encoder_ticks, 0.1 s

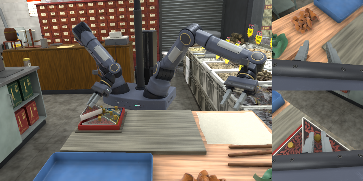R joints -20 43 25 113 86 -73 127, 492 -55 119, 68 -34 -65, -45 -89 0, 16. L joints 31 34 -46 64 71 84 71, 485 590 199, 73 -35 -59, -44 -90 0, 40. Torso joints 450. Camera 1281 583 538, -85 -40 -34, -41 91 -5
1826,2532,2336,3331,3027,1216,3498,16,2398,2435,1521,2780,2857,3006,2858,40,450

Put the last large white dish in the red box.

1825,2538,2333,3330,3026,1212,3505,0,2398,2434,1520,2781,2856,3006,2858,40,450
